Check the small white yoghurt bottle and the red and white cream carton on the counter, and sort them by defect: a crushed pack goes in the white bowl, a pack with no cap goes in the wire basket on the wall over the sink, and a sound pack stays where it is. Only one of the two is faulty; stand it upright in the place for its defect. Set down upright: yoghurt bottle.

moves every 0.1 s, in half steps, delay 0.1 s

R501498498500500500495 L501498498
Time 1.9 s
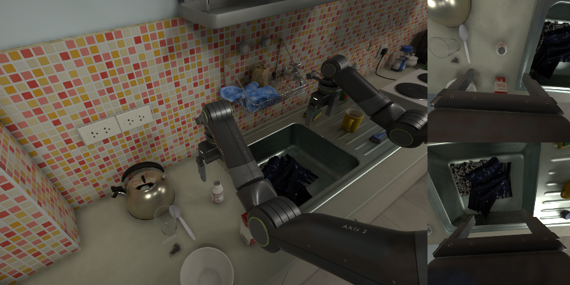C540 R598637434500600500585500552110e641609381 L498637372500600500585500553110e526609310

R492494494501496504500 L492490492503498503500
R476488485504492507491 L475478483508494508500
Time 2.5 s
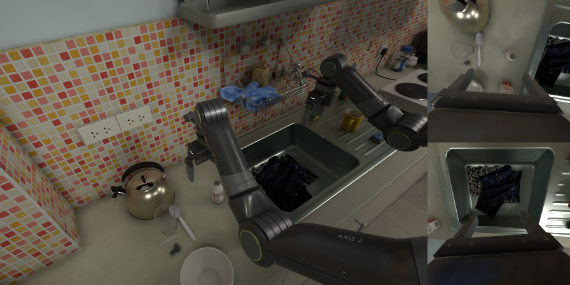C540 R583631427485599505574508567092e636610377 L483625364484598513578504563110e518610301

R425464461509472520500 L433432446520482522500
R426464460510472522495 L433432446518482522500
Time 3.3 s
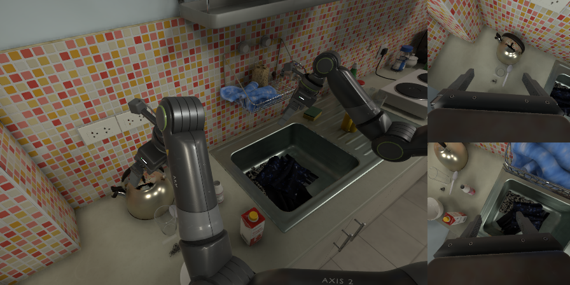C540 R550616410453588505538515591078e621609367 L454596342451583528556506582110e496599273

R429462456510472522500 L441430442514482515500
R429460456510472522500 L443432444512482514500
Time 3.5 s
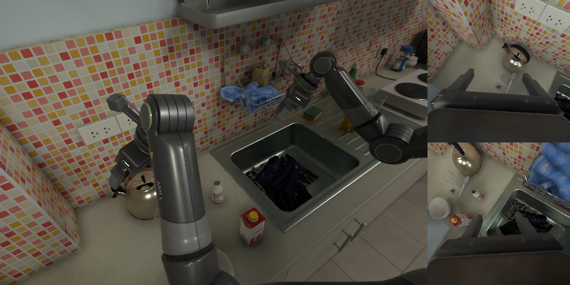C540 R542612406445584503526514595074e617608364 L447589335444578528550504586110e491593266

R431460453509472520500 L448436447511484512500
R430460451509472520500 L456442453510486508500
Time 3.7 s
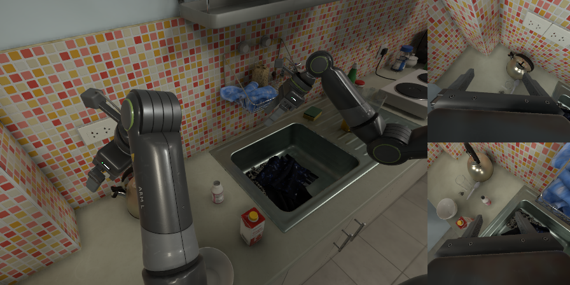C540 R533607401439579500515512598074e614606362 L440581329439574528544502590110e488587260

R430458451509472520500 L466454461508490506500
R432460451509472520497 L474466469506492507500
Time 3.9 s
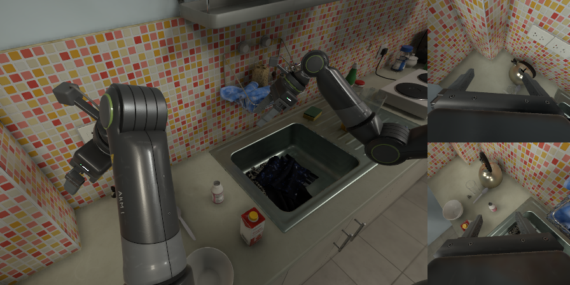C540 R523602394432573494500508600074e610603361 L435576324436572528540500592110e487583255

R437464454509474518500 L485478481503494503500
R447468459508478517500
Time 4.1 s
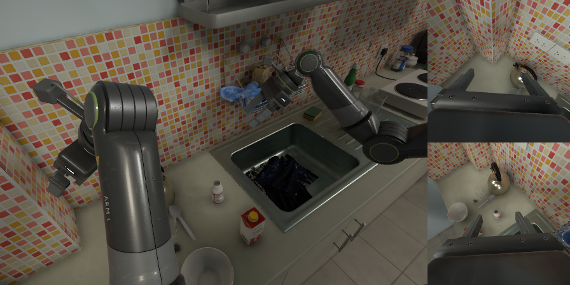C540 R517599390429570491492505600074e607600359 L433574323435571527538500592110e486581253

R459472467505482513500
R471478474505488511500
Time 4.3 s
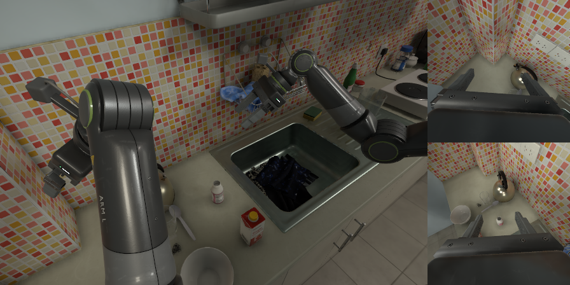C540 R512596386426566487485502599071e604598358 L433574323435571527538500592110e486581254

R484486485504492507500
R496494493
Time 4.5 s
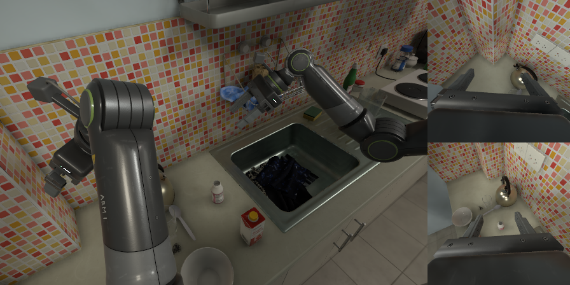C540 R509595385425565486482500598071e603597358 L433574323435571527538500592110e486581254

hold
hold
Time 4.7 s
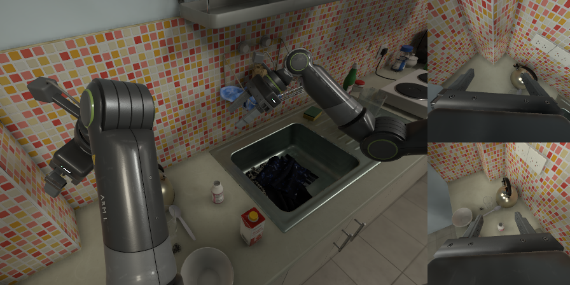C540 R509594384425564486481500598071e603597358 L433574323435571527538500592110e486581254

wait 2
R506498499
R507496496 L507496496
R509496496
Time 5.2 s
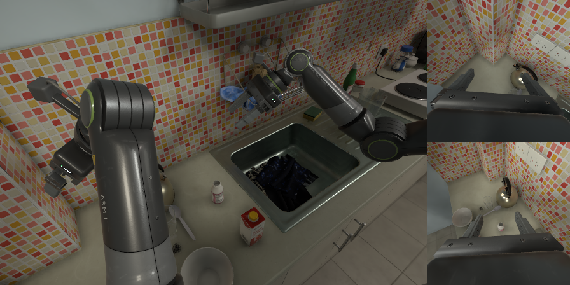C540 R509594384425564486481500598071e603597358 L433574323435571527538500592110e486581253

hold
R504498499
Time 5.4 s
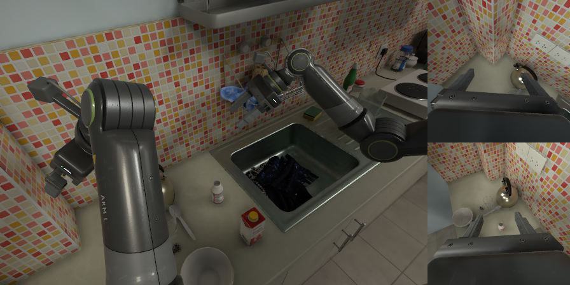C540 R510594384425564486481500598071e604598357 L434574323435571527538500592110e486581253

hold
hold
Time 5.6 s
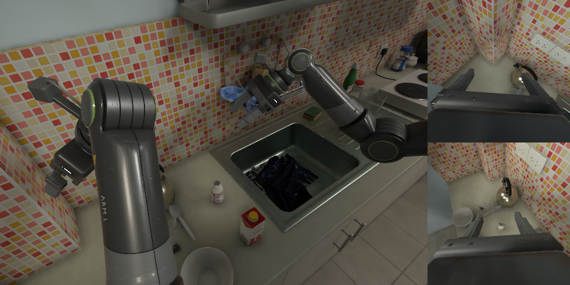C540 R510594384425564486481500598071e604597358 L434574323435571527538500592110e486581253

R504502499 L504500499
R506508499e499506504 L506508499e502516508
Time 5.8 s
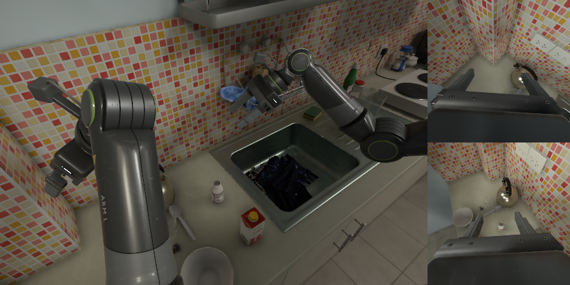C540 R509595384425564486481500598071e604597358 L433574323435571527538500592110e486581253

R506518499e499516504 L506518499e500526508
R504526499e497524505 L504526499e500534508
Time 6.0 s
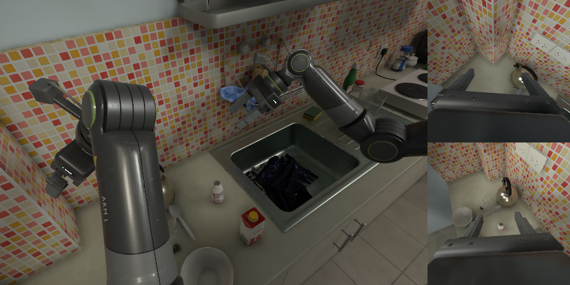C540 R510596384425564486481500598071e604600358 L434576323435571527538500592110e486583253

R502534500e497530505 L502532500e500540508
R504542499e499536502 L504540499e501546506
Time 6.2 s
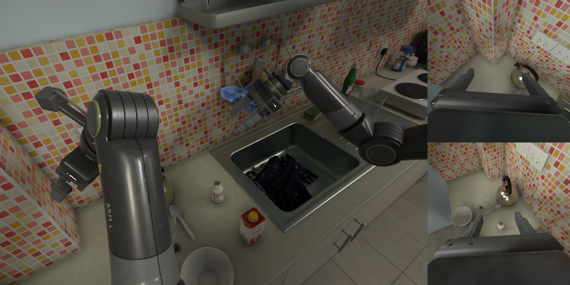C540 R510600384425564486481500598071e604604358 L434579323435571527538500592110e486587253

R504548499e500540500 L504548499e503550503
R503544497e500538500 L503544497e503548503
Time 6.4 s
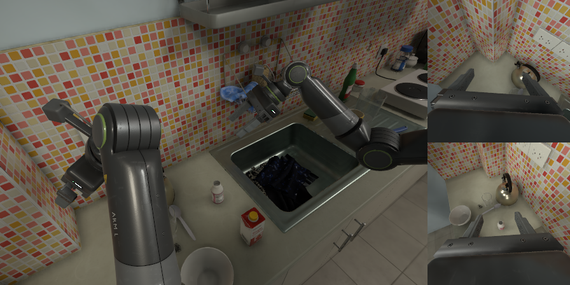C540 R510605384425564486481500598071e604609357 L434584323435571527538500592110e486592253

R505538497e499536502 L505538497e501546506
R506538499e499536504 L506536499e502546508
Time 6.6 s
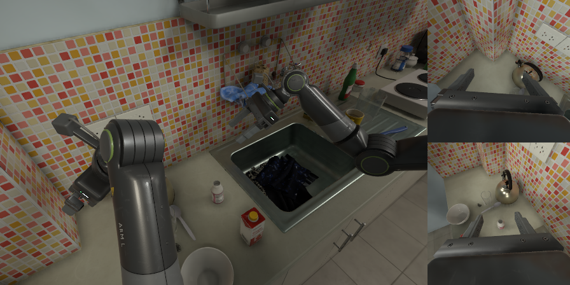C540 R510611384425564486481500598071e604614357 L434591322435571527538500592110e486597253

R504540499e499536504 L504538499e502546508
R504542499e499536502 L502538500e502546508
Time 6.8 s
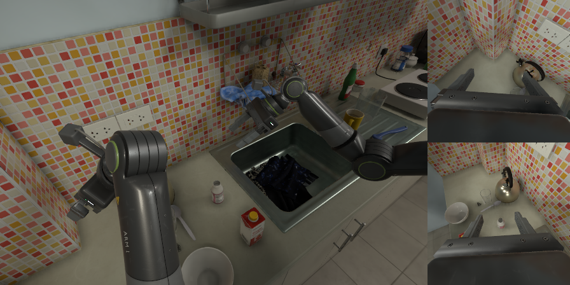C540 R510616384425564486481500598071e604618357 L434595323435571527538500592110e486602253

R504538499e499534504 L504536499e502544508
R504536499e499534502 L504538499e502544508
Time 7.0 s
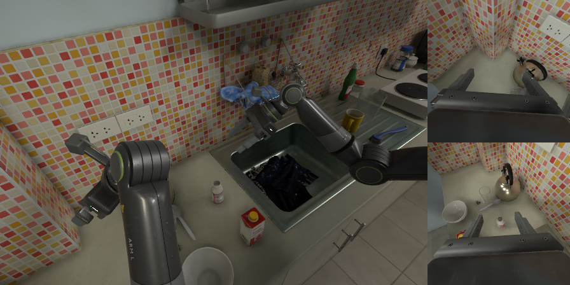C540 R510620384425564486481500598071e604623357 L434599323435571527538500592110e486606253

R504536499e499532502 L504536499e502544508
R503536497e499532502 L504534499e502542508
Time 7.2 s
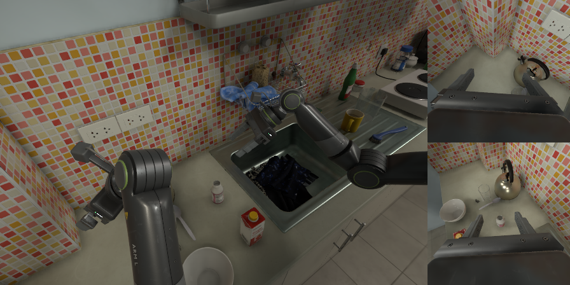C540 R510624384425564486481500598071e604627357 L434604323435571527538500592110e486611253

R503534497e499532502 L504534499e502542508
R504534499e499532504 L504534499e502542508
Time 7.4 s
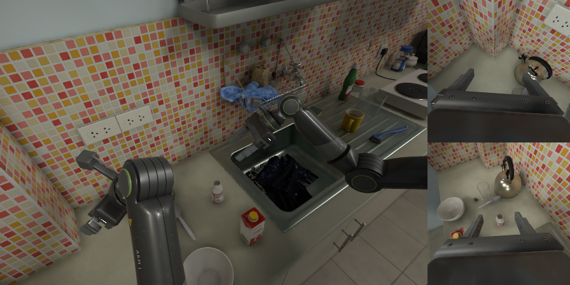C540 R509628384425564486481500598071e604631357 L434608323435571527538500592110e486615253

R504534499e499532504 L503534497e501542506
R504534499e499532504 L503532497e500542508
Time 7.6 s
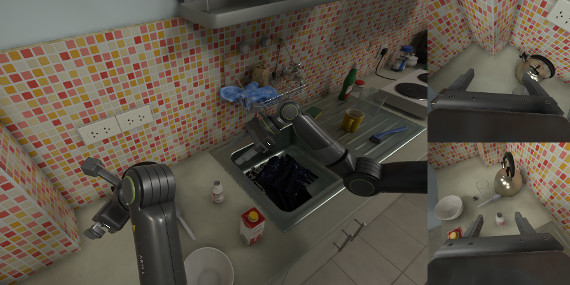C540 R510632384425564486481500598071e604635357 L434612323435571527538500592110e486619253

R504538499e499536504 L504536499e502546508
R504540499e499536502 L504538499e502546508
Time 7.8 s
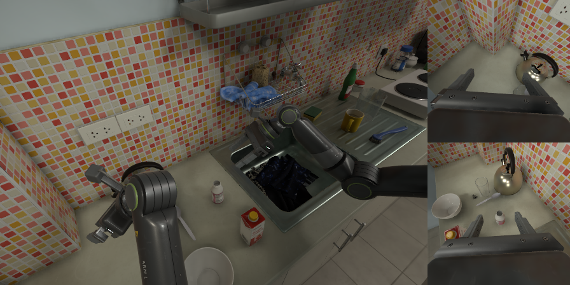C540 R510637384425564486481500598071e604640357 L434616323435571527538500592110e486623253

R504540499e499536502 L504540499e501546506
R504538499e499536502 L504538499e501546506
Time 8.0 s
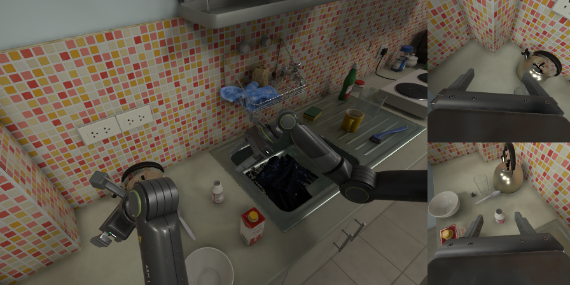C540 R510641384425564486481500598071e604645357 L434621323435571527538500592110e486628253

R503540497e499536502 L504540499e501546506
R504536499e499534502 L504536499e501544506
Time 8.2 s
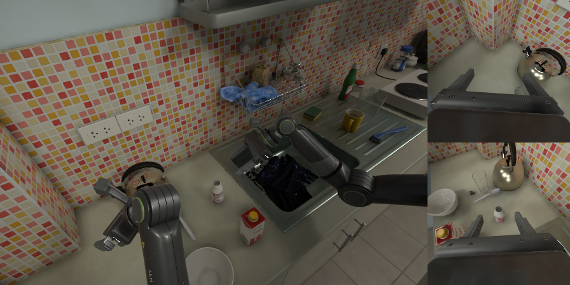C540 R510647384425564486481500598071e604649357 L434627323435571527538500592110e486633253

R504534499e499532504 L504532499e500542508
R504534499e499534504 L504534499e502542508
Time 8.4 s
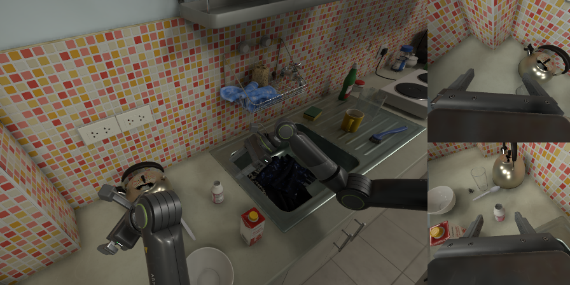C540 R510650384425564486481500598071e604653357 L434630323435571527538500592110e486637253

R504536499e499534502 L503536497e501544506
R504538499e499536502 L503538497e501544506
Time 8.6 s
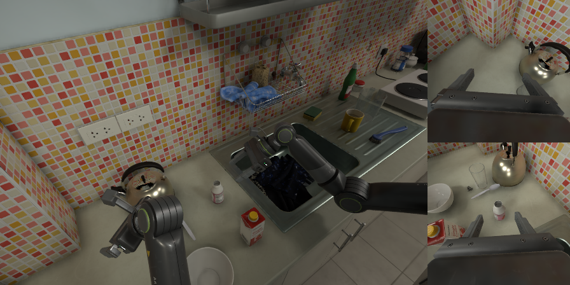C540 R510654384425564486481500598071e604658357 L434634323435571527538500592110e486641253

R504534499e499534504 L504534499e500544508
R504528499e498530507 L504528499e498540511
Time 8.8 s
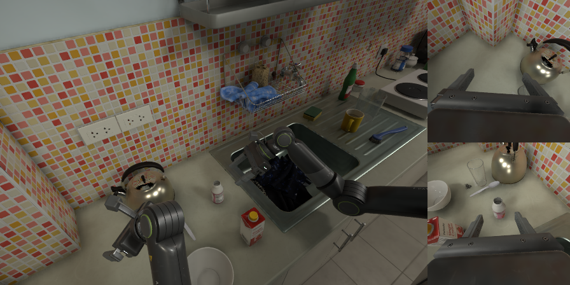C540 R510659384425564486481500598071e604662357 L434638322435571527538500592110e486646253

R504518499e497522505 L502518500e500530510
R501510498e499510502 L502510500e500518508
